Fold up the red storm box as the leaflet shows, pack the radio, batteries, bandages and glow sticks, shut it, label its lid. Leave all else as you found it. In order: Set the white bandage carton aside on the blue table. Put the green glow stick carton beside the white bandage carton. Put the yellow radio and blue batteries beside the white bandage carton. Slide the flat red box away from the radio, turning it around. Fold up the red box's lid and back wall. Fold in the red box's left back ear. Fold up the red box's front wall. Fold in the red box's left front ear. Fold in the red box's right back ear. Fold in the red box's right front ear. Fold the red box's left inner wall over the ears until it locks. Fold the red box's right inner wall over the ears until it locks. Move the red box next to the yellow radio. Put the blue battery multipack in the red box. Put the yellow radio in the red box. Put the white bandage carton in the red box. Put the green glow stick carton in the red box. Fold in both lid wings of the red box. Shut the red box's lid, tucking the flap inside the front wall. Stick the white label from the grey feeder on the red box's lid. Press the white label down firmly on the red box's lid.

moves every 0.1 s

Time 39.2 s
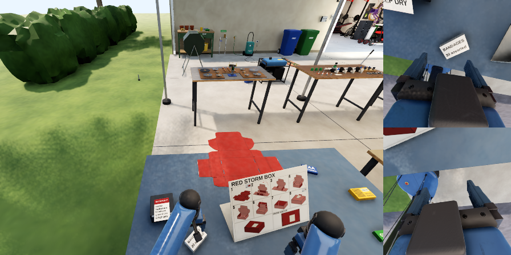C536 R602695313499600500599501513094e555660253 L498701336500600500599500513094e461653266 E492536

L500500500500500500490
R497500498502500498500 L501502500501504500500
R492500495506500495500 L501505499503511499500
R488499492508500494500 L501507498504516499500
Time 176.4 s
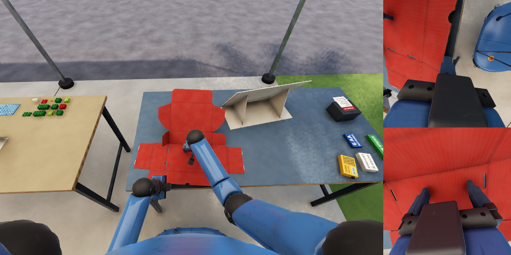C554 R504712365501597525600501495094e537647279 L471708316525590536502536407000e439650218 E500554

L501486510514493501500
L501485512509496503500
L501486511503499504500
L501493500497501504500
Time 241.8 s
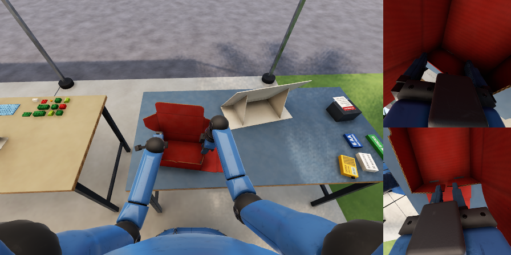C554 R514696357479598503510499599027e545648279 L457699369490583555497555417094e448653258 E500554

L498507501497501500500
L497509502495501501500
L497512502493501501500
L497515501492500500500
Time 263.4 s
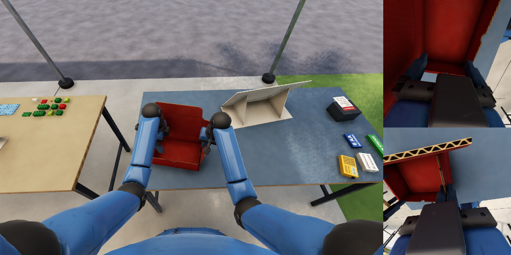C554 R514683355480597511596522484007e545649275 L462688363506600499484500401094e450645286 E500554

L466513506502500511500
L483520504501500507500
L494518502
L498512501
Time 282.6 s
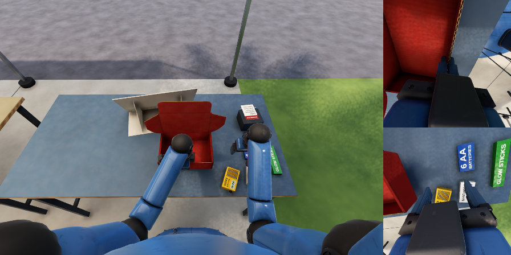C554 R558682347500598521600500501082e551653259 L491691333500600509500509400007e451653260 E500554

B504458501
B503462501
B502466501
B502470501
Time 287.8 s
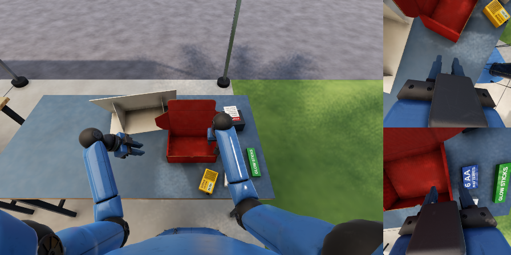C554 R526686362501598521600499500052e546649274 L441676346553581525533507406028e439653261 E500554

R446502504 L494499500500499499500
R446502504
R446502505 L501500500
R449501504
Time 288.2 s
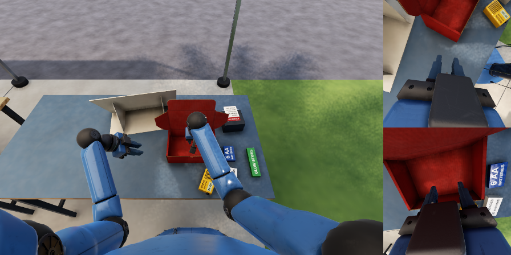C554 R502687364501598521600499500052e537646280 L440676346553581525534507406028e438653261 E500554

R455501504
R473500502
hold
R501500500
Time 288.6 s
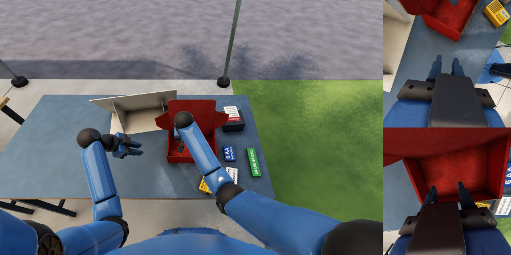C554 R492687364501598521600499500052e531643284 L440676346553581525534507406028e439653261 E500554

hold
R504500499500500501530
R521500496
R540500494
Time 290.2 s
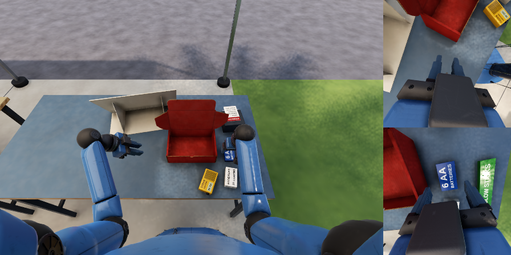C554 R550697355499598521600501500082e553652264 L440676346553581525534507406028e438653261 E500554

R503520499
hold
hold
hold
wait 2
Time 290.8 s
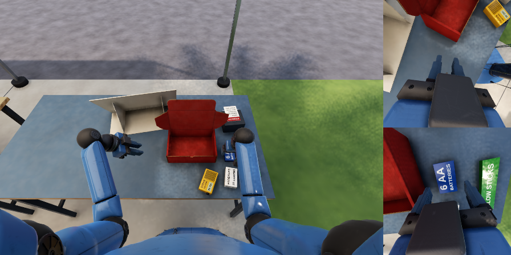C554 R550700355499598521600501500082e553652263 L440676346553581525534507406028e439653261 E500554

R499500500
R499499500
hold
hold
hold
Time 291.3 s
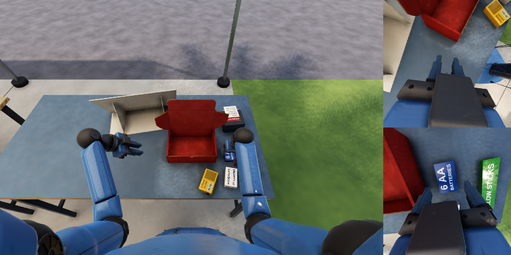C554 R550700355499598521600501500082e553652263 L440676346553581525534507406028e438653261 E500554

R500510504
R500520508
R500522508
R500519507
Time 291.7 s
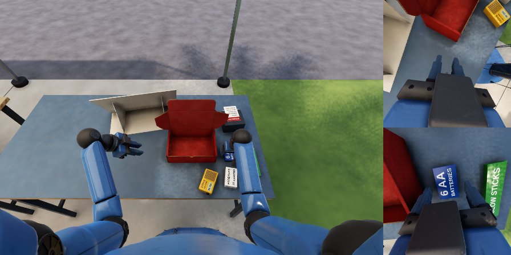C554 R550707358499598521600501500082e553652265 L440676346553581525534507406028e438653261 E500554

R500515506
R500510504
hold
hold
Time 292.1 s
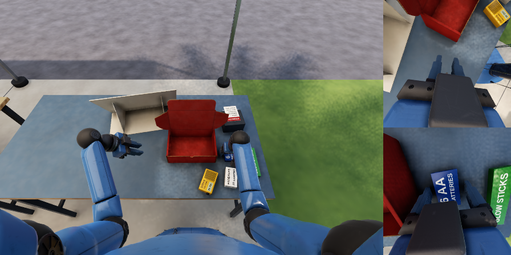C554 R550712360499598521600501500082e553652267 L440676346553581525534507406028e438653261 E500554

R500500500
hold
R500500500500500500470
hold
hold
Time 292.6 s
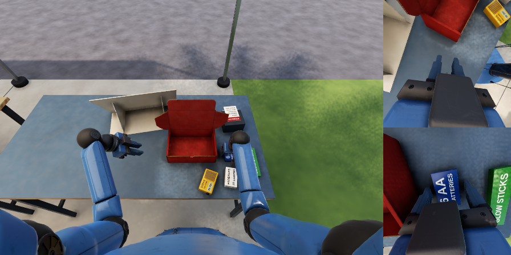C554 R550712360499598521600501500074e553652267 L440676346553581525534507406028e438653261 E500554

hold
hold
hold
R500497500
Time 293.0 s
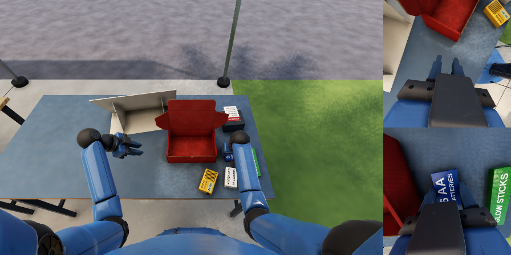C554 R550712360499598521600501500056e553652267 L440676346553581525534507406028e438653261 E500554

R499484500500500500494
R498469500
R497456500
R496450500
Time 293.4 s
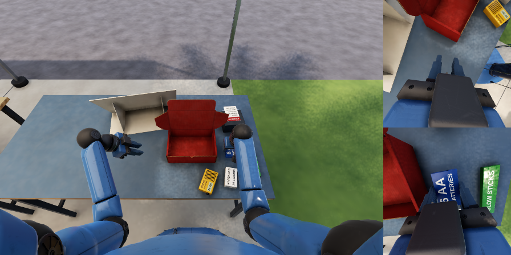C554 R549697360499598521600501500056e552651268 L440676346553581525534507406028e438653261 E500554

R493458501
R488471501
R479482502
R469490503
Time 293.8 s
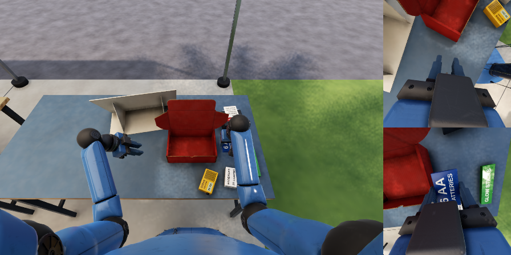C554 R542686360500598521600500500056e551650271 L440676346553581525534507406028e438653261 E500554

R457496504
R448500505
R445501504
R446501504
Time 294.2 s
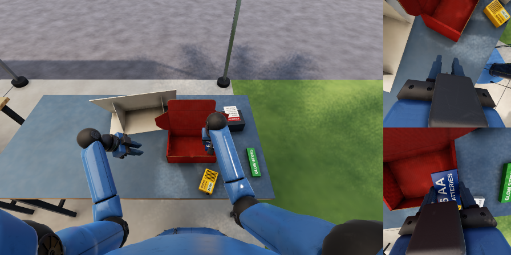C554 R519686362500598521600500500056e544649275 L440676346553581525534507406028e439653261 E500554

R445501504
R446501505
R449501504
R455501503
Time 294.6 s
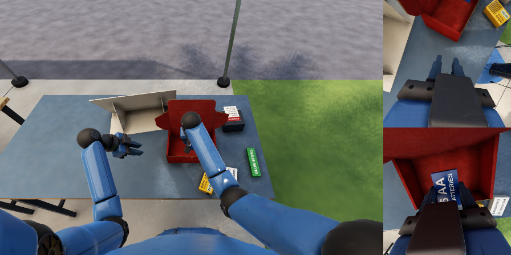C554 R496687364500598521600500500056e534644281 L440676346553581525534507406028e439653261 E500554

R473500502
hold
hold
hold
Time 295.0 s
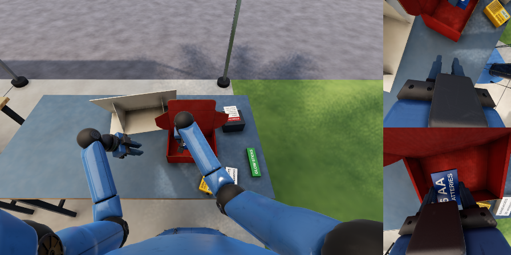C554 R492687364500598521600500500056e531643283 L440676346553581525534507406028e438653261 E500554

hold
hold
R500513506
R500527511
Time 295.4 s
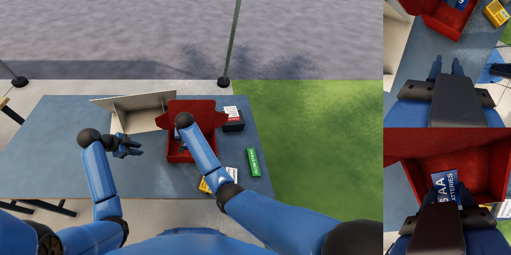C554 R492691366500598520600500500056e531642284 L440676346553581525534507406028e439653261 E500554

R501534509
R500535504
R500533501
R500527500
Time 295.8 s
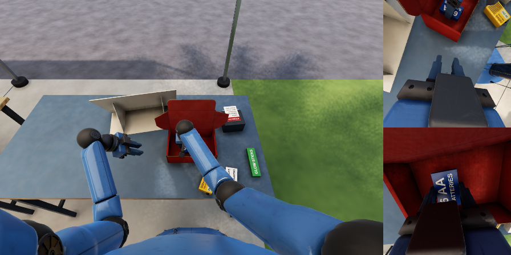C554 R492706368500598520600500500056e530641286 L440676346553581525534507406028e438653261 E500554

R500519500
R500512500
R500506500
hold
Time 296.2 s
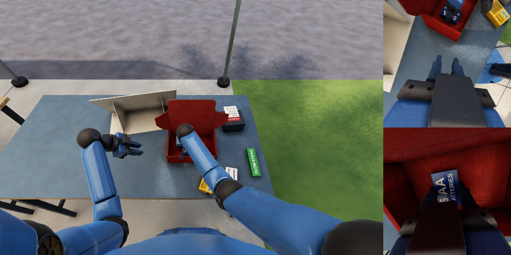C554 R492711368500598521600500500056e530641286 L440676346553581525534507406028e438653261 E500554

R500499500
hold
R500499500500500500536
hold
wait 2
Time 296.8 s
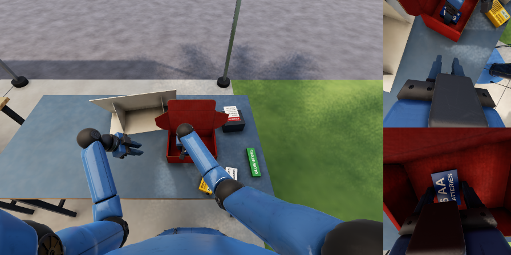C554 R492711368500598521600500500078e530641287 L440676346553581525534507406028e439653261 E500554

hold
hold
R500498500
R500485499
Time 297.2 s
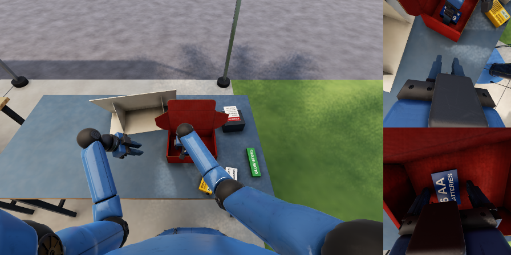C554 R492710368500598520600500500092e530641287 L440676346553581525534507406028e439653261 E500554

R500470498
R500459496
R501455494
R503463491500501500500
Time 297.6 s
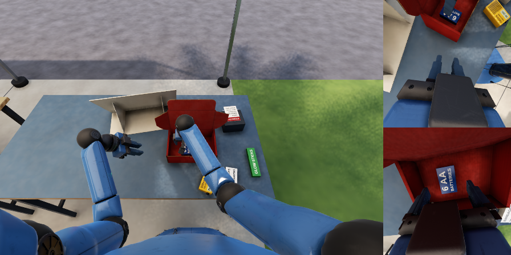C554 R492692366499598521600501500092e531642284 L440676346553581525534507406028e438653261 E500554

R506475486500502500500
R513486474500505499500
R520493462500508499500
R524497456499509500500
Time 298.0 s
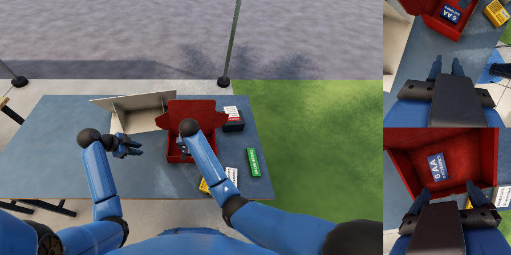C554 R499686353502598521600500492092e536647275 L440676346553581525534507406028e439653260 E500554

R524499455499509500500
R524500456500509500500
R524501456500509500500
R523501456499509500500
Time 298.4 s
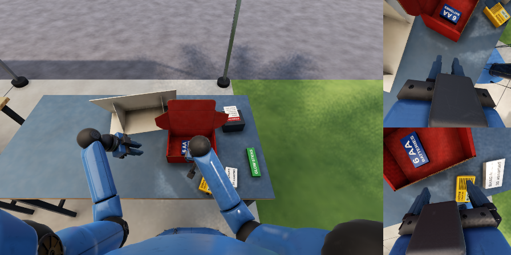C554 R509686334504598521598501478092e545653258 L440676346553581525534507406028e438653261 E500554

R522502457499509500500
R519506464500508500500
R516512472500507499500
R511523480500506499500
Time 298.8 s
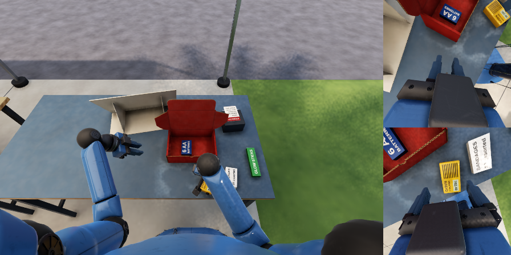C554 R517690320507598520594500467092e554654244 L440676346553581525534507406028e438653261 E500554

R506531488500506500500
R503522494
hold
hold
hold
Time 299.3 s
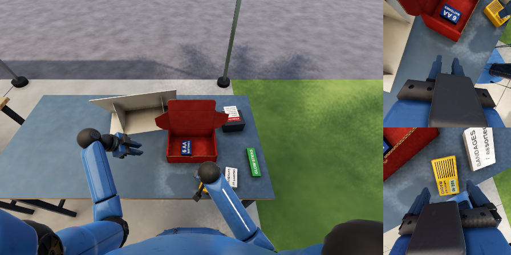C554 R518698317508598520593500463092e557654239 L440676346553581525534507406028e438653261 E500554

R501510504
R502522508
R503524508
R503521507
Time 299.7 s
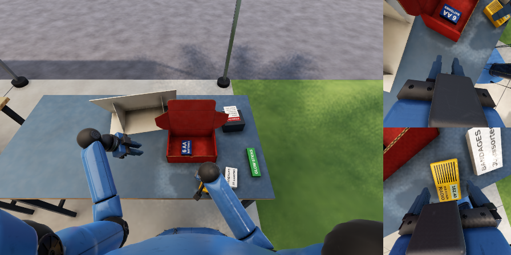C554 R519705320507598520593500463092e556654240 L440676346553581525534507406028e438653261 E500554

R502517505
R502512503
R501506502
hold
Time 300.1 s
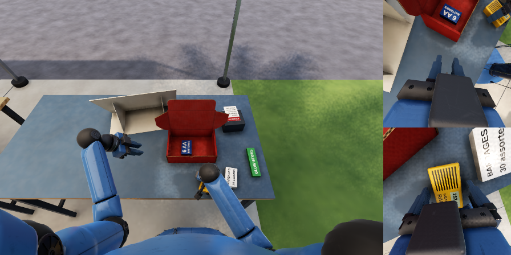C554 R520711321507598520593500463092e556654241 L440676346553581525534507406028e438653261 E500554

hold
hold
R500500499500500500470
hold
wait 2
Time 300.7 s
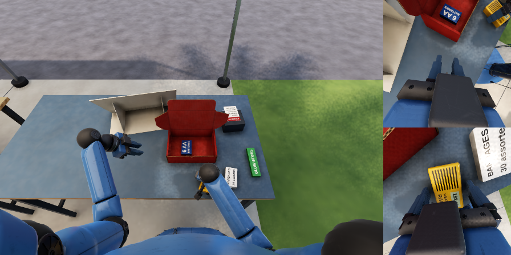C554 R520711321507598520593500463087e556654240 L440676346553581525534507406028e438653261 E500554

hold
hold
hold
R500500500500500500494
R500492501500500500494
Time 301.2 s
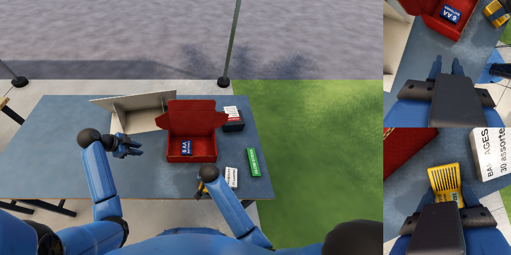C554 R520711321507598520593500463066e556654240 L440676346553581525534507406028e438653261 E500554

R500479501500499500500
R500464502500498500500
R499453502500496500500
R499454505500496500500
